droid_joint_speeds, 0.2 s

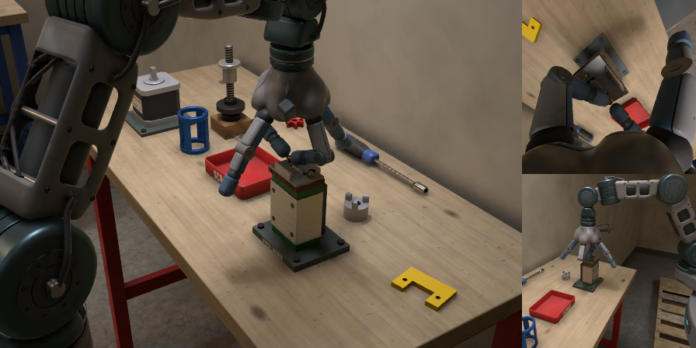R joints 38 -59 27 79 0 74 -78, 599 51 940, 0 0 -100, -14 99 0, 10, tips 0 -14 127, 115 0 145, 0 15 127, -113 0 148. Torso joints 518. Camera 147 -634 1396, 44 75 -50, 86 -51 -1

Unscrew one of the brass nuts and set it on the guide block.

[0.02, -0.02, 0.00, -0.02, 0.02, 0.01, 2.16, 0.97, 0.000, 0.025, 0.000, 0.017, 0.000, -0.021, 0.000, -0.026, 0.000, -0.016, 0.000, -0.018, 0.002]
